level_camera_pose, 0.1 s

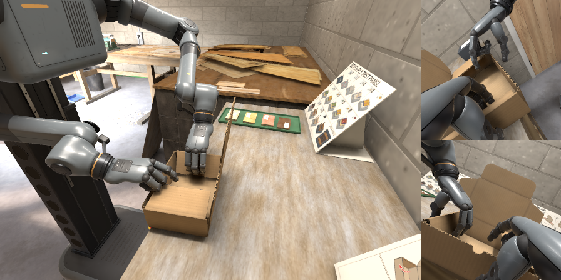R -132 391 397, 49 85 18, 87 -45 -21, 44, tips 17 5 124, 27 87 125, 6 44 75, -13 40 66. L -48 415 511, 0 100 0, 16 0 99, 39, tips 17 -18 124, 26 -74 125, 6 -74 124, -15 -75 121. Base. Camera 454, 0 53 85, 100 0 0
R467598349549585518587455479044t500500500i500500500m500500500r500500500 L488604378500600500516500599039t500500500i500500500m500500500r500500500 B500500500

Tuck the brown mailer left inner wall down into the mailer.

L488606378500600500516500599034t500494500r500505500
